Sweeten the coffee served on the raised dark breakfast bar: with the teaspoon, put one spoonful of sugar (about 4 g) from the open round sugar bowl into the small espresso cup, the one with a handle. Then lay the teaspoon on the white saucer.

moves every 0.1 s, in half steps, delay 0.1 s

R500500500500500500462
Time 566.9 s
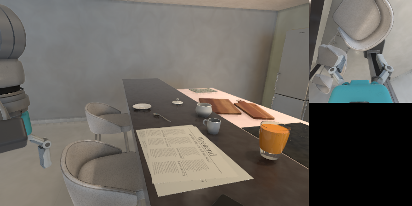C516 R451541306500600500434500425070e428493314

R502500505499496498500
R506500517499492498500
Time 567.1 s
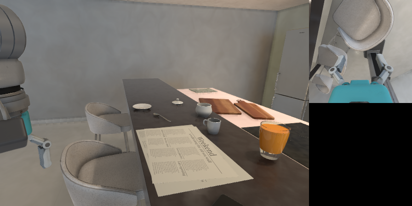C516 R451541306500600500434500425068e428493314

R511500534497484497500
R519500551495474494500
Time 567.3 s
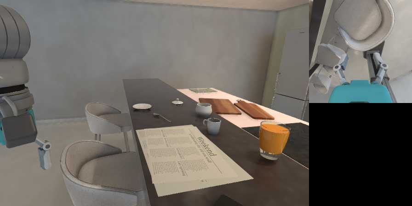C516 R452541309501600499437500422055e428493315

R522498563493468490500
R524498568495466489500
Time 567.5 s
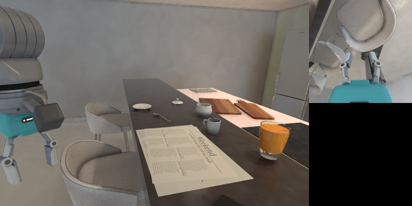C516 R454541315504600497446500416036e429493320

R524498568495466489500
R526498567495466489500
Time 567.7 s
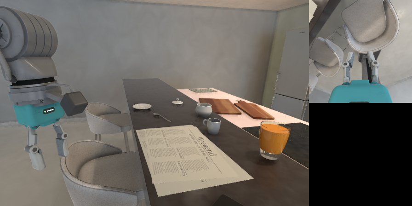C516 R458541324510599496460500408032e429493331

R526498567497464488500
R524496568499464487500
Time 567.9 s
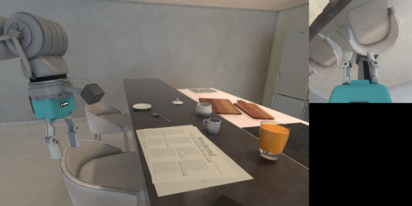C516 R460541330513599495469500405032e429493334

R523496566500466489500
R523496566500466489500
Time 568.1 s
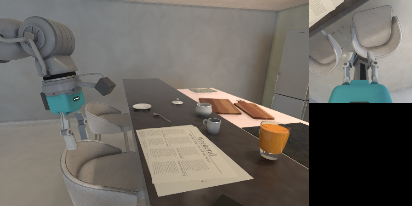C516 R463541337518598497482500402032e429493340

R526496567499466487500
R526494567501464487500
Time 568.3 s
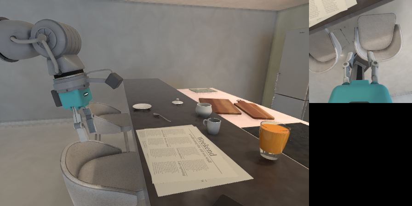C516 R465540344522598499495500400032e430493345

R526494567501464488500
R525494565501466488500
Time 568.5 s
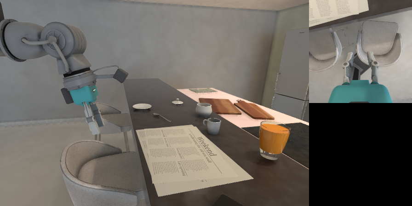C516 R468540352527596502509500400032e430493350

R525494565503466488500
R525494565504466489500
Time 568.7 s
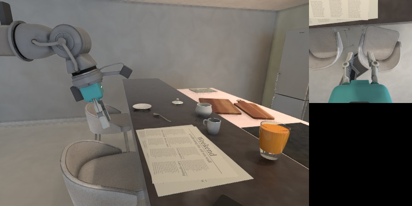C516 R471539359530595506522500402032e432493355

R525492565504466489500
R525492565506464489500
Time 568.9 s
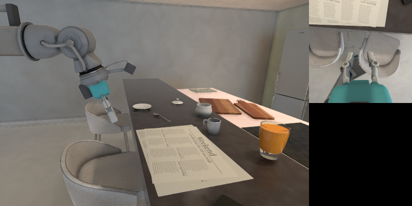C516 R475538368533593513537500407032e434493361

R525492565506464489500
R527492565507466490500
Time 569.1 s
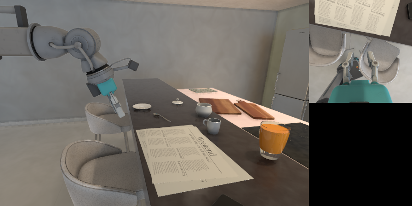C516 R477537375535592520549500413032e436493364

R528492566507466490500
R528490566508464490500
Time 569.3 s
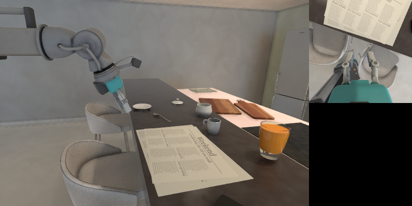C516 R480537382535590526560500420032e439493368

R525490565509464491500
R525490565509466491500
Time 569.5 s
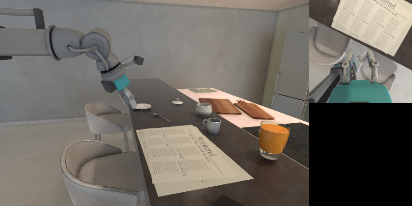C516 R483536388535588532568500427032e440493369

R527490565510466493500
R527490565510466493500
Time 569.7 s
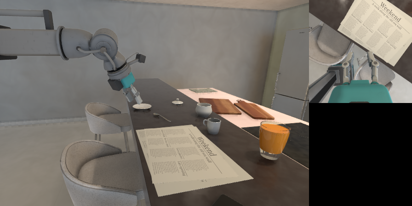C516 R486534397532586541579500439032e446493374

R528488566510464493500
R528488566510464493500
